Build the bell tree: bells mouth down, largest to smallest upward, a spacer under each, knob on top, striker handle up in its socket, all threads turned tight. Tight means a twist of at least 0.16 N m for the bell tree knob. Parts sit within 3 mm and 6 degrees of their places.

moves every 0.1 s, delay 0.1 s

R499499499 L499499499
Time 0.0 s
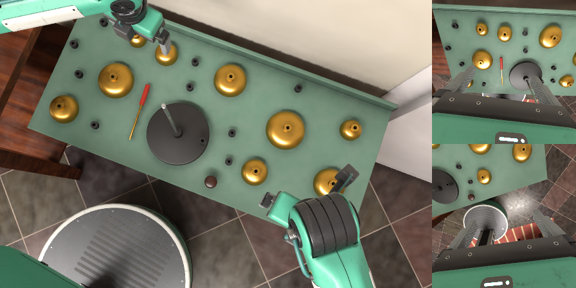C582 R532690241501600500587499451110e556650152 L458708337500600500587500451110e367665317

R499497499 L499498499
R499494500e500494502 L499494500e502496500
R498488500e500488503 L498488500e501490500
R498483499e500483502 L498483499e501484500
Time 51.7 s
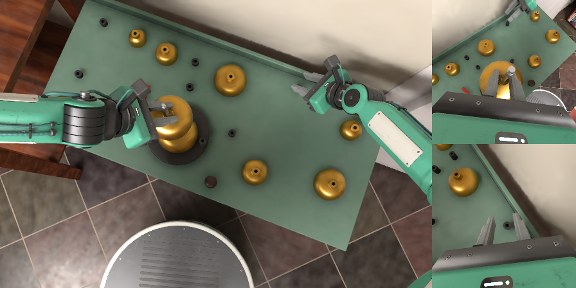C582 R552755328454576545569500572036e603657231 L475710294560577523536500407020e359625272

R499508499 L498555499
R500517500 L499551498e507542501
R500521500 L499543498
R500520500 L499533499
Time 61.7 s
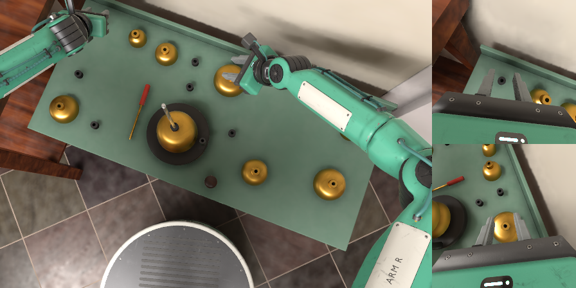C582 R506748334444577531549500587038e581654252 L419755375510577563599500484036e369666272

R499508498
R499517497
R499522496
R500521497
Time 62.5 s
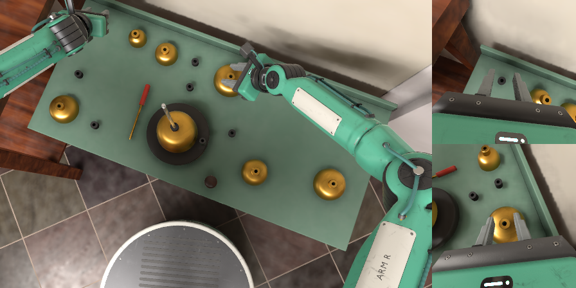C582 R505759333444577531549500587038e578664252 L419755375510577563599500484036e369666272

R500499499
hold
R499499499500500500462
hold
hold
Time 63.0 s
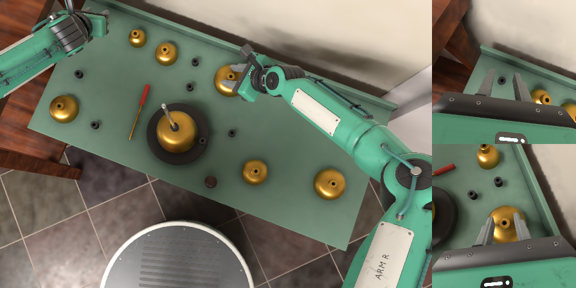C582 R505760333444577531549500587030e578664252 L419756375510577563599500484036e369666272

hold
R500497499
R500488499
R500477499
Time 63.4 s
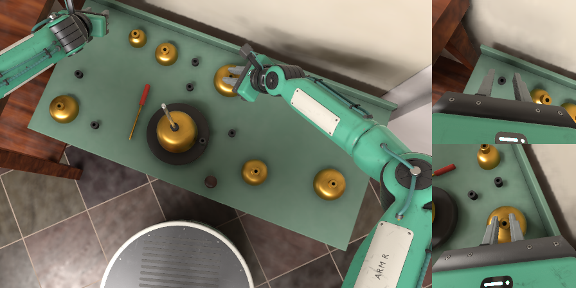C582 R505760333444577531549500587020e578664252 L419756375510577563599500484036e369666272

R497462497501499500500
R494451493500497500500e510465501
R491446489500494500500e510462500
R488444486500492500500e508465500
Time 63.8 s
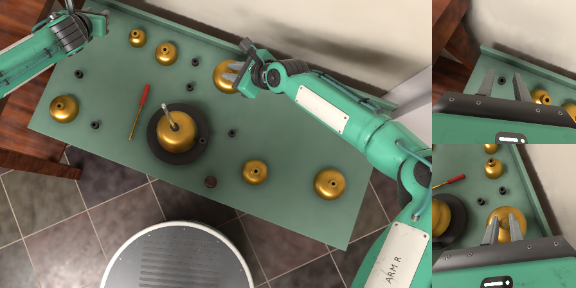C582 R504747332444577531548500588020e582653252 L419756375510577563599500484036e369666272

R487445485500491501500e508470498
R486444485500490501500e507470497
R485444484500490500500
R485444484500491500500
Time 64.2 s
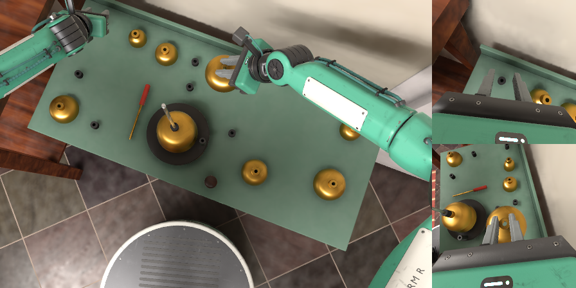C582 R499725326440577523536500593020e586638251 L419756375510577563599500484036e368667272

R486445483500490501500e503476496
R486445483500490501500e503479496
R486444484500490500500e502480496
R486445484500491500500e499478497
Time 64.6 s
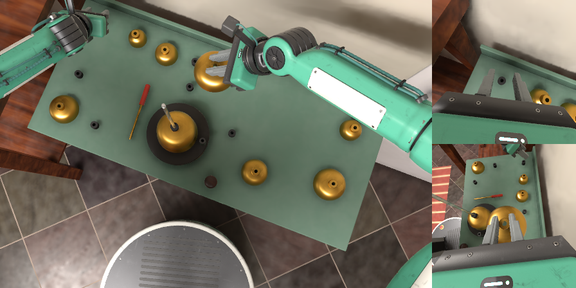C582 R493702320438577515523500597020e588626248 L419756375510577563599500484036e369666272

R485447483500491501500e497480498
R483449481500490501500e497482498
R478457475500490500500e494485501
R473471469500492500500e493487502
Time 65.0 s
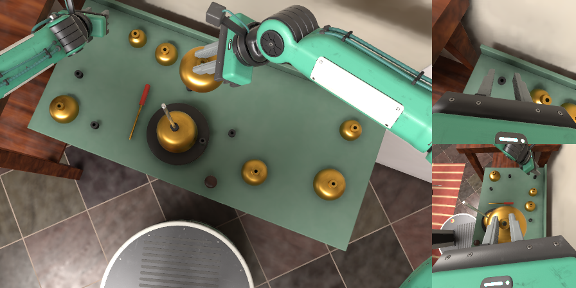C582 R487681313436577506510500600020e588616246 L419756375510577563599500484036e369666272

R469485465500493501500e490488504
R470496467500495501500e489493506
R474502471500497500500e490496506
R481502478e492497505
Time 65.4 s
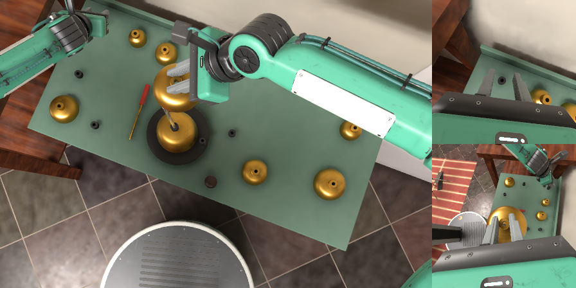C582 R475674300436577500500500600020e585611247 L419756375510577563599500484036e369666272

R489501486e494498504
hold
hold
hold
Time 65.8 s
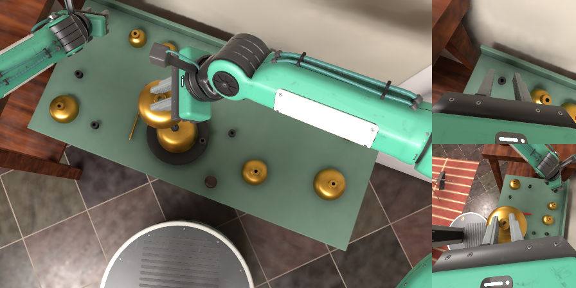C582 R470675294436577499499500600020e583609248 L419755375510577563599500484036e369666272

hold
R500504499
R500510499
R500514499
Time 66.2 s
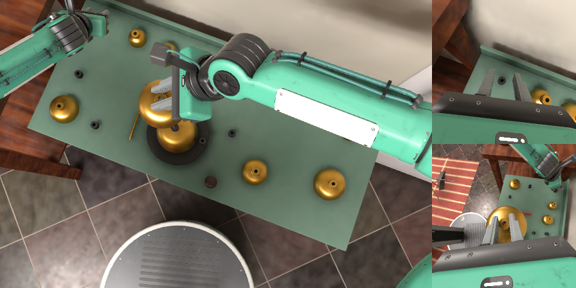C582 R470675294436577499499500600020e583609248 L419756375510577563599500484036e369666272

R501513499
R501511498
R501508498
R500506499e497504503
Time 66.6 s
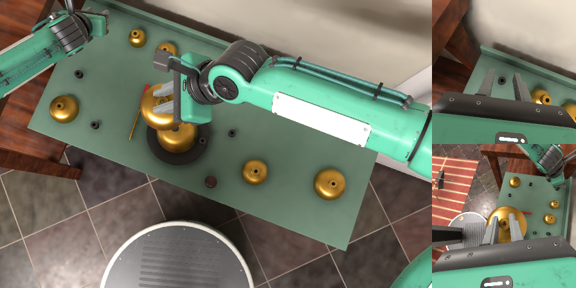C582 R470682294436577499499500600020e583613250 L419756375510577563599500484036e369666272

R500505499e496502503
hold
hold
hold
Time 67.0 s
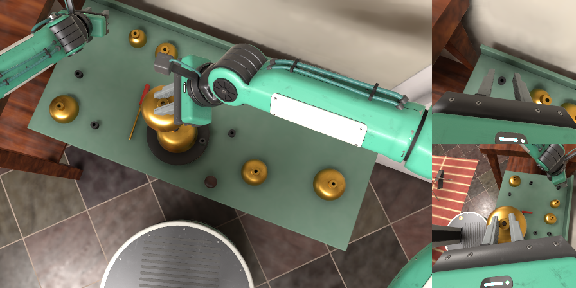C582 R470684294436577499499500600020e582613250 L419756375510577563599500484036e369666272

R500507498
R500517498
R501529499
R501537499e496522508
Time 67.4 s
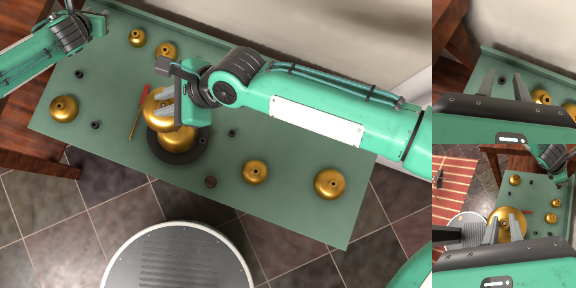C582 R470688294436577499499500600020e582615251 L419755375510577563599500484036e369666272

R501545498e492524510
R500547498
R501550498
R501549499e494534507 L500500498
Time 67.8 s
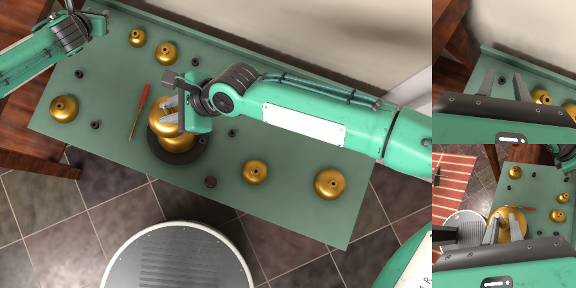C582 R470706294436577499499500600020e580625254 L419756375510577563599500484036e369666272

R501548498e492533507 L501508499
R500545498e492532505 L501517499
R501536499e494528503 L501521500
R501528499e495522502 L500521499
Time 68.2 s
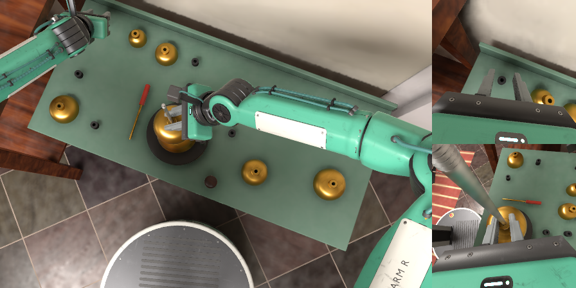C582 R470726294436576499499500600020e577638257 L420759375510577563599500484036e371668272

R500516499 L501517499
R501510498 L500513498
R501504498 L501507498
L500501498
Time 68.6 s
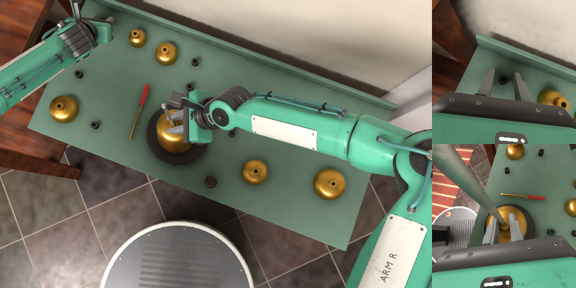C582 R470736294436577499499500600020e575644257 L420768376510577563599500484036e376674272

hold
hold
R500499499500500500518 L500499498500500500464
hold
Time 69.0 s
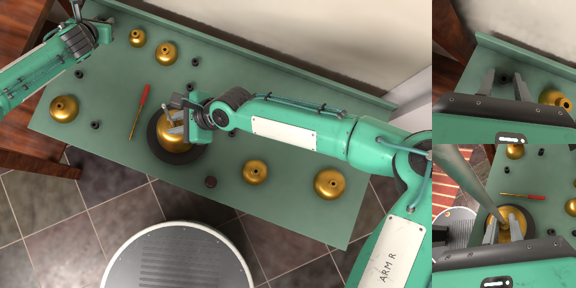C582 R470736294436576499499500600020e575644257 L420768376510577563599500484036e376674272

hold
hold
R502499499 L500497498
R510496499 L500489498
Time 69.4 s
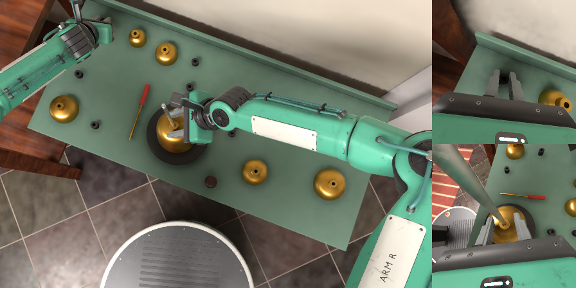C582 R470736294436576499499500600038e575644257 L420768376510577563599500484018e376675272

R521494498 L501478497
R535492496e527499483 L505465492500501500500
R546493493 L510457485500503500500e476473501
R551498487 L515456476500507500500e474471500
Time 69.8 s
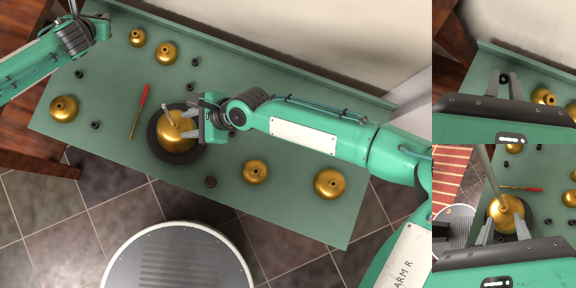C582 R481734293436577500499500600038e582644253 L421758374511577563599500483018e371670272

R553505481 L520458470500511500500e474472497
R553508479 L523461466500514500500e477476496
R554509479 L524461465500515500500e479475495
R553509479 L524461465500516500500e482474496
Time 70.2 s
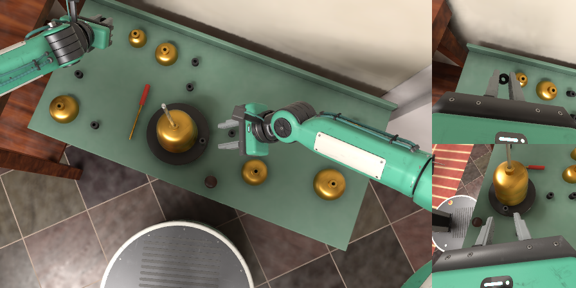C582 R503736286435576500499500600038e599644239 L429741362521576561595500468018e359658270

R553508479 L524462465499516500500e486474497
R554508479 L524461464499516500500e488474497
R553508479 L524461465499516500500e490472497
R553509479 L524462464500516500500e492475497
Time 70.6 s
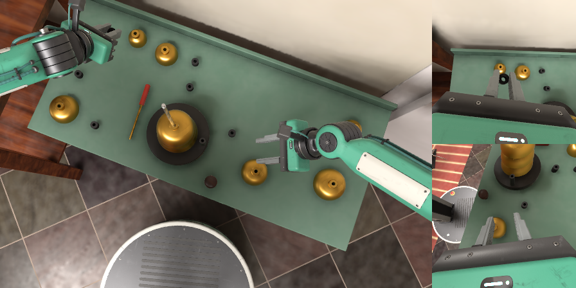C582 R526740278435576500499500600038e612646222 L439725347533576555585500448018e351647268

R553508479 L524461464500516500500e493474497
R554508479 L523461464499516499500e495474497
R554509479 L523461464499516500500e496475497
R552508480 L524460465500516500500e499474498
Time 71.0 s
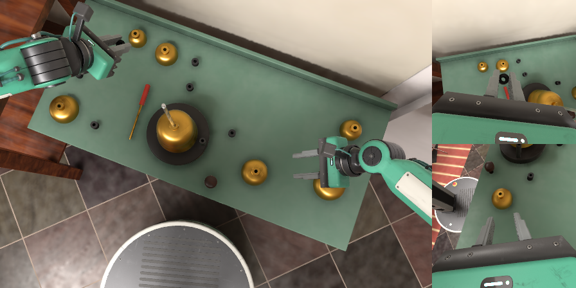C582 R548744269435576500499500600038e620647205 L448709333545577546571500430018e347636266

R550508480 L523462465500516500500
R542506483 L522461465499516500500
R531505487 L521462464499515500500
R516502493 L522465463500515500500
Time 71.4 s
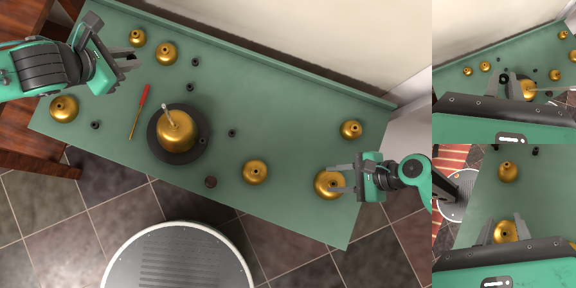C582 R568747262435576500499500600038e624647192 L458692318554577535554500416018e346626265

L523469462500514499500e506485501
L524479461500511499500
L524489461500508500500
L521497466
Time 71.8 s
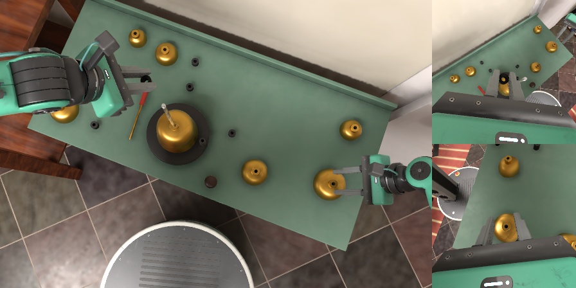C582 R571748261436576499499500600038e624647190 L468682303560576525538500407018e347619264

L515501475
L508502485
hold
hold
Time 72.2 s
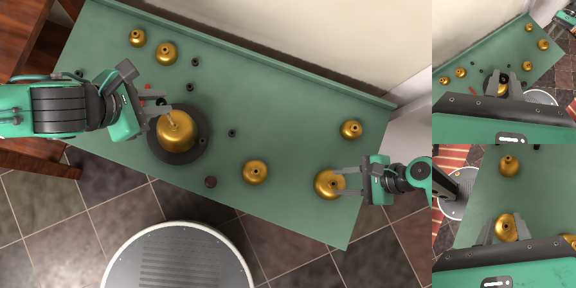C582 R571748261436576499499500600038e624647190 L474682294560577523536500407018e351619267

hold
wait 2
L498499500
hold
hold
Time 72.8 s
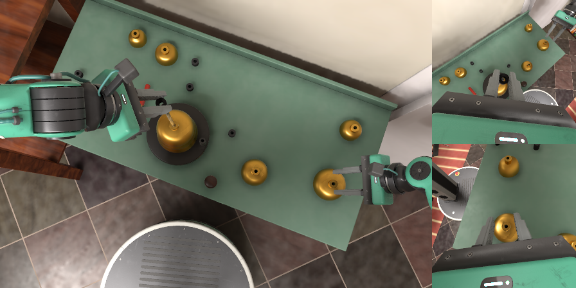C582 R571748261436577499499500600038e624647190 L474682294560577523536500407018e351619267

L498500499
hold
hold
L499501498
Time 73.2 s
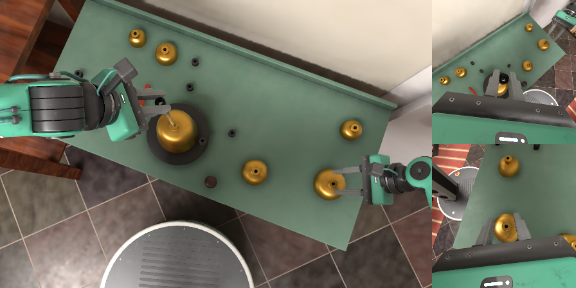C582 R571748261436577499499500600038e624647190 L474682294560577523536500407018e351619267

L500503498
L500505499e503500502
L499505499
L499504499
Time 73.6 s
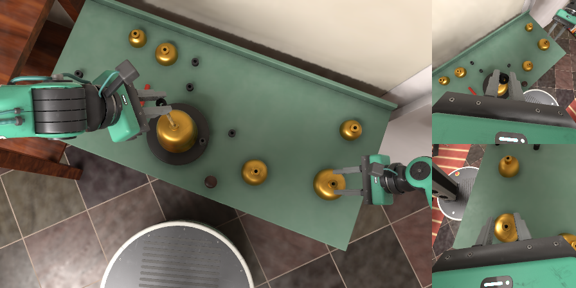C582 R571748261436577499499500600038e624647190 L474684294560577523536500407018e351619267

L499504498
hold
hold
L499500499
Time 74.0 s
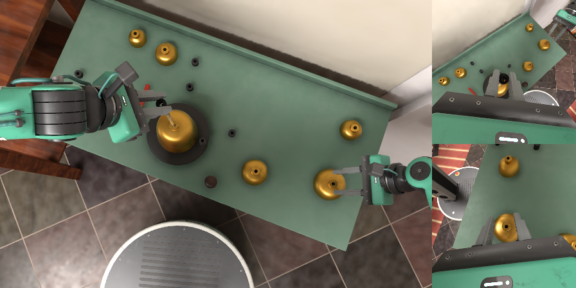C582 R571748261436577499499500600038e624647190 L474684294560576524536501407018e351619267

L499498499
L500498499
L501500499
L500502499
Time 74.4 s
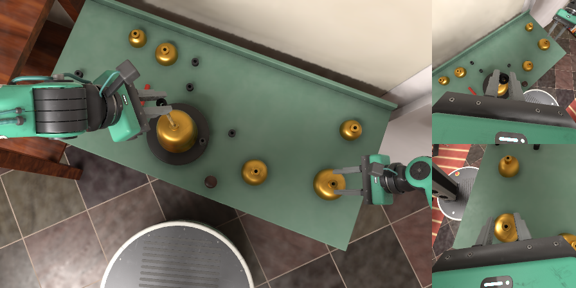C582 R571748261436577499499500600038e624647190 L474684294560577523536500407018e352619267

L499504499
hold
hold
hold
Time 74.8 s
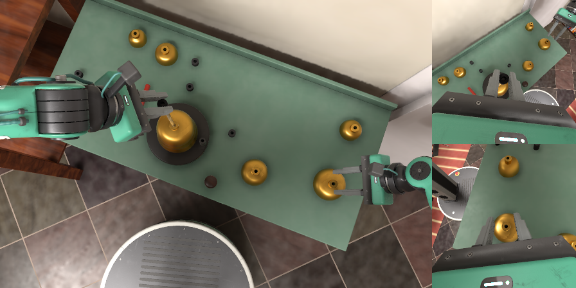C582 R571748261436577499499500600038e624647190 L474685294560577523536500407018e352620268

L499509499
L499521499
L499536499e505521506
L499545499e507526507
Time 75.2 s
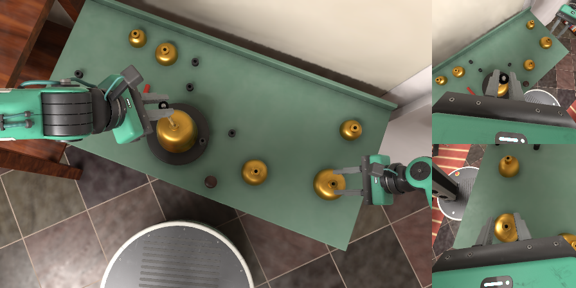C582 R571748261436577499499500600038e624647190 L474691294560577523536500407018e352623268

L499552499
R499500499 L498555499
R500509499 L498557498
R500517499 L499553499
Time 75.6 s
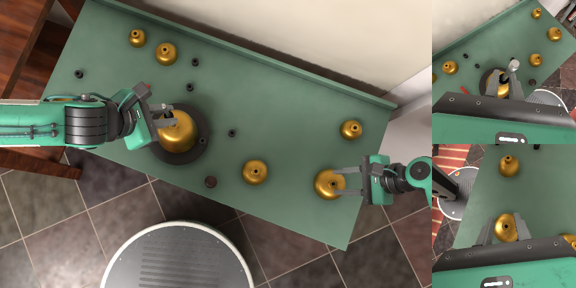C582 R571748261436577499499500600038e624647190 L474714294560577523536500407018e354636271

R500522498 L499545499e507531501
R500522499 L499535499
R500519498e496507512 L499523499
R499514498 L499514499
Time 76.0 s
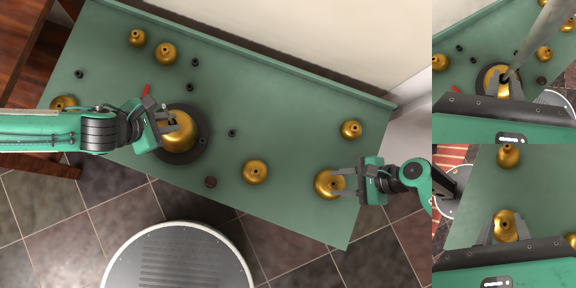C582 R571757261435576499499500600038e623651194 L474732294560577523536500407018e357650271

R499507500 L499506499
hold
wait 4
R498498500
hold
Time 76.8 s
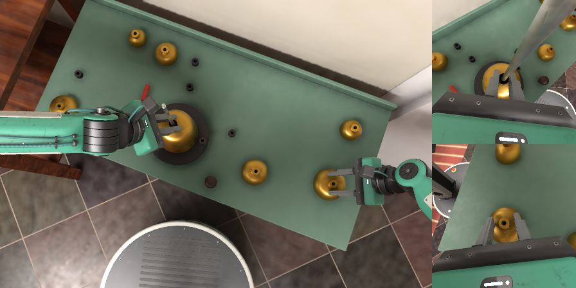C582 R571761261436576499499500600038e622652197 L474734294560576523536500407018e357653271

hold
hold
R499499499500500500462 L498501499500500500520
hold
hold
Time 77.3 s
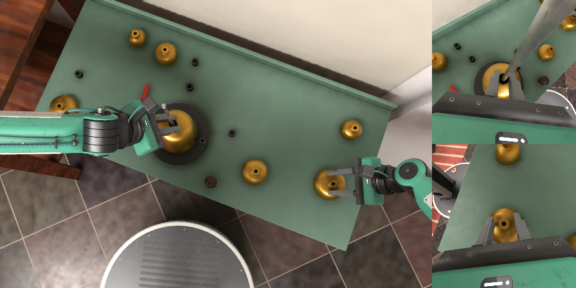C582 R571760261436576499499500600038e622652197 L474734294560576523536500407023e357653271

hold
hold
hold
R499493500 L494497497
R499484500 L485494493
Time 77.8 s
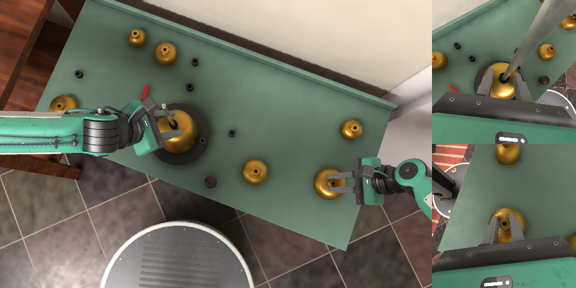C582 R571760261436576499499500600022e622652197 L474734294560576523536500407038e357653270

R495472501 L472493492
R488460502 L459494493500499500500
R478454506e503484494 L450500499500495500500e463490477
R469456510e501487501 L446507508500491500500
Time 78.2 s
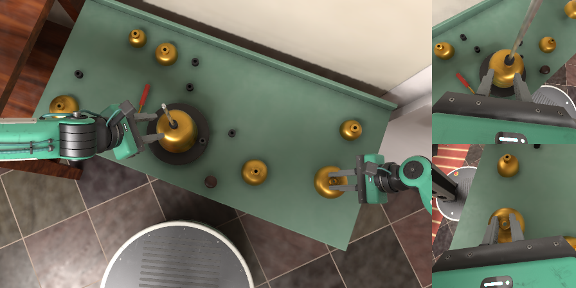C582 R568748262436577500499500600022e623648192 L461732292560577524537500407038e347650265

R463460512e499490508 L446512515500488500500
R461461513e498492511 L444515518499487500500
R461461512e497491514 L445514518500487500500
R460460512e496490517 L444514519500486500500
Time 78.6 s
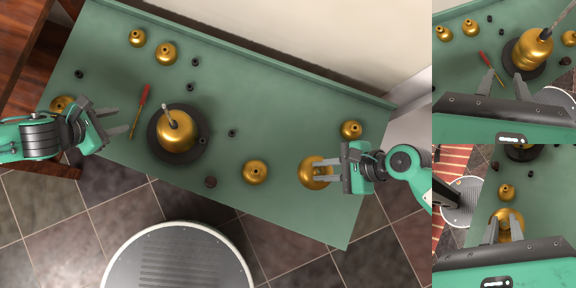C582 R553731267436577499499500600022e624643194 L438737298555577533552500415038e333650254

R460460511e495489519 L444514518500486500500
R460461512 L443514518500486500500
R461461512 L445514517500487500500
R461462512 L446514517501487500500
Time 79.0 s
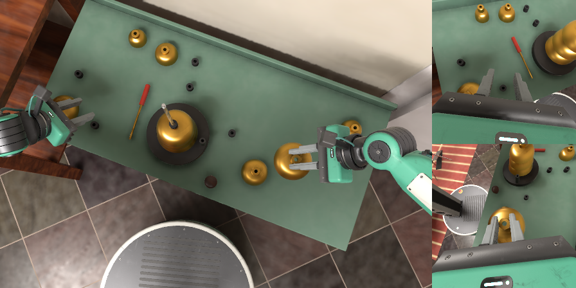C582 R536715272436577499499500600022e622639201 L415743306547577544568500427038e323651242

R461460512e489486527 L451512516501489500500
R461461512e488484528 L460509512500493500500
R461461512e486483529 L474505508500497500500
R462461512e483484531
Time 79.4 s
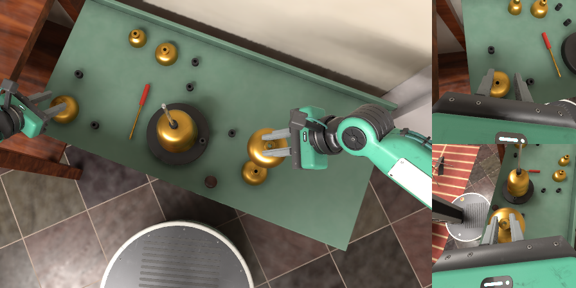C582 R520700278436577499499500600022e618633211 L396748313541577550577500436038e318652235

R462460512e481481531 L497500500
R462461511e480482530
R461463512e478482530
R460464512e474479531
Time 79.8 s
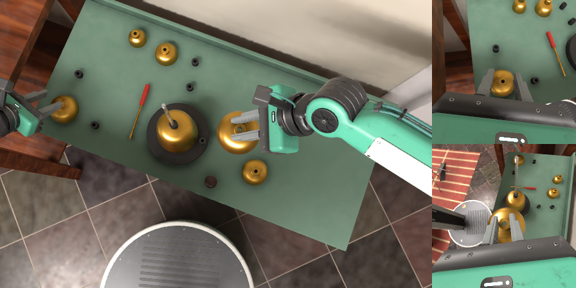C582 R503684283436577499499500600022e611625223 L395749313541577550577500437038e318651235

R459471512
R457478513
R457488514e467491533
R456496514e464492533
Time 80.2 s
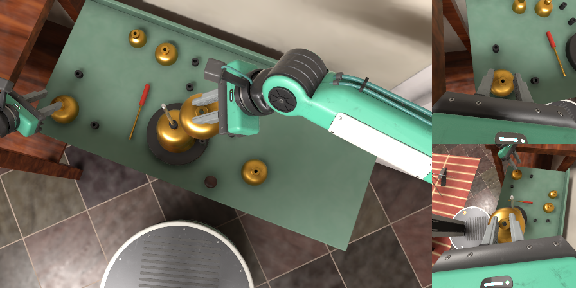C582 R486673289436577499499500600022e600618236 L395749313541577550577500437038e317651235

R461502511e467495528 L501499499
R469503508
R481502505
R492500502
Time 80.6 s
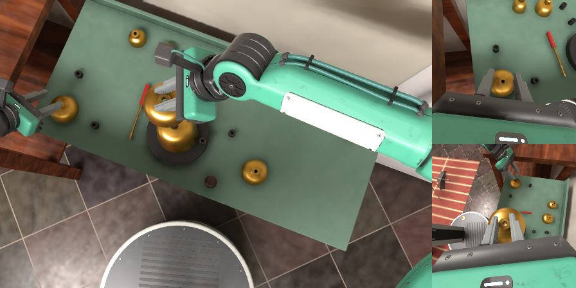C582 R470674294436577499499500600022e586615247 L395749313541577550577500437038e318651235

hold
hold
hold
hold
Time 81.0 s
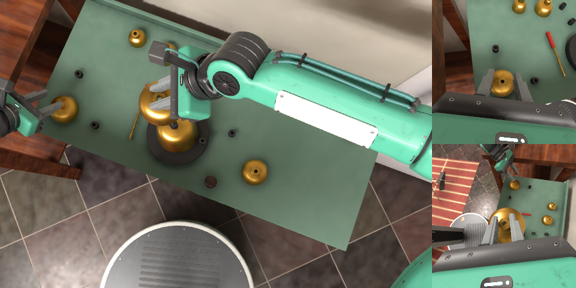C582 R469674294436577499499500600022e584615249 L395749313541577550577500437038e317651235

hold
R503499498 L502499498
hold
R503499498
L501498499
hold
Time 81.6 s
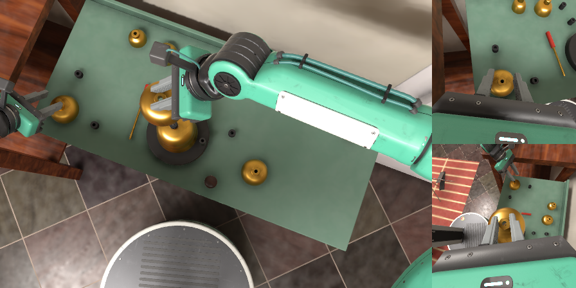C582 R470674294436577499499500600022e585615249 L395749313541577550577500437038e317651234

R501499499 L501499499
R500504498
R500510498
R501515498
